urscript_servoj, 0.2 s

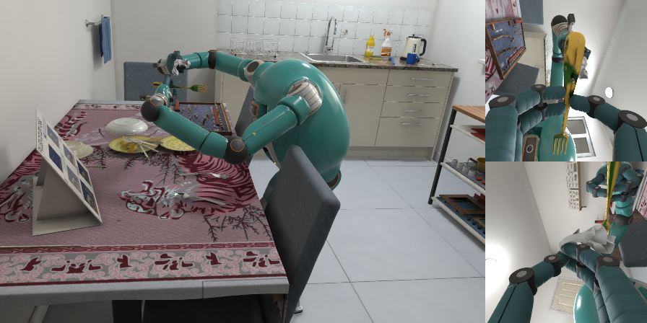R joints 73 89 -47 104 20 66 -100, 446 -162 406, -14 96 26, -4 25 -97, 0, tips 0 -4 145, 12 3 147, -12 4 148. L joints 78 36 -22 75 -37 81 -65, 505 -1 339, -43 -90 12, 7 10 99, 3, tips 0 12 130, 12 -9 131, -12 -8 132. Torso joints 398. Base. Camera 744 1533 690, -30 -87 -38, -95 31 6
servoj([1.2789, 1.5615, -0.8204, 1.8180, 0.3558, 1.1459, -1.7379]) # right
rq_move(255) # right
set_thumb([0.000, -0.004, 0.145]) # right
set_index([0.012, 0.003, 0.147]) # right
set_middle([-0.012, 0.004, 0.148]) # right
servoj([1.3672, 0.6286, -0.3806, 1.3145, -0.6379, 1.4137, -1.1414]) # left
rq_move(248) # left
set_thumb([0.000, 0.012, 0.130]) # left
set_index([0.012, -0.009, 0.131]) # left
set_middle([-0.012, -0.008, 0.132]) # left
set_torso([0.398])
set_base([0.000, 0.000, 0.0000])

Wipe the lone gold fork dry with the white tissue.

servoj([1.3160, 1.4554, -0.8448, 1.5591, 0.2707, 1.3029, -1.6644]) # right
set_thumb([0.000, 0.012, 0.136]) # right
set_index([0.012, -0.011, 0.140]) # right
set_middle([-0.012, -0.013, 0.139]) # right
servoj([1.5223, 0.5908, -0.5018, 1.1141, -0.6487, 1.7237, -1.1397]) # left
rq_move(254) # left
set_thumb([0.000, 0.008, 0.128]) # left
set_index([0.012, -0.005, 0.130]) # left
set_middle([-0.012, -0.004, 0.130]) # left
